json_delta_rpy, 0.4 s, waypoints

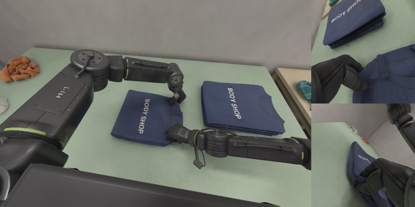R 323 -24 819, 12 28 -95, 36 88 31, 11, tips 11 23 105, 18 47 107, 3 47 106, -11 45 103, -24 40 92. L 514 -31 817, -16 33 -93, -40 84 37, 13, tips 13 -20 106, 18 -46 106, 3 -45 106, -11 -44 103, -24 -45 92. Base. Head 9 54. Camera 125 9 1351, 57 9 -81, 15 -99 0

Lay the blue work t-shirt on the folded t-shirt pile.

{"right": {"position": {"x": 1.3, "y": 1.8, "z": -2.4}, "rotation": {"roll": 0.1, "pitch": 0.1, "yaw": -0.1}, "grip": 0.00, "thumb": {"thumb_x": 1.4, "thumb_y": 2.0, "thumb_z": -1.4}, "index": {"index_x": -0.6, "index_y": -3.3, "index_z": -2.0}, "middle": {"middle_x": -0.2, "middle_y": -6.9, "middle_z": -0.9}, "ring": {"ring_x": 1.0, "ring_y": -7.0, "ring_z": -1.0}, "little": {"little_x": 0.2, "little_y": -0.3, "little_z": -0.1}}, "left": {"position": {"x": -0.6, "y": 1.9, "z": 0.0}, "rotation": {"roll": 0.0, "pitch": 0.1, "yaw": 0.1}, "grip": 0.00, "thumb": {"thumb_x": 2.0, "thumb_y": -26.2, "thumb_z": -8.1}, "index": {"index_x": -1.6, "index_y": 14.8, "index_z": -5.4}, "middle": {"middle_x": 0.8, "middle_y": 8.2, "middle_z": -4.0}, "ring": {"ring_x": 0.0, "ring_y": 6.0, "ring_z": -1.0}, "little": {"little_x": 1.0, "little_y": 5.0, "little_z": 0.0}}}
